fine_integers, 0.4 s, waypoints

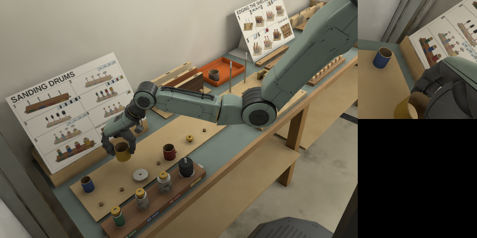R 600 429 90, 1 1 -100, 77 64 2, 47, tips 19 22 149, 31 87 150, 8 88 150, -13 49 73. Base. Camera -126 736 815, 60 -49 -63, -68 -72 -9
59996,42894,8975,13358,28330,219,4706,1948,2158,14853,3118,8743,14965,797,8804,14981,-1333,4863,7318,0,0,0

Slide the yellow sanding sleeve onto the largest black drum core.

54192,39530,14968,13357,28337,200,3206,2032,3096,14687,3062,8222,14879,792,8329,14845,-1335,4995,6880,6,-1,-3
